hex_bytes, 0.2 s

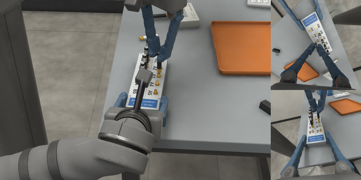R 10 580 671, 13 42 90, 99 0 -15, 69. L 46 514 761, 0 100 0, -69 0 72, 8. Camera 604, -1 63 78, 100 1 0

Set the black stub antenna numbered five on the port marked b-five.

8008008008008008008608007FF77F800800800FF9
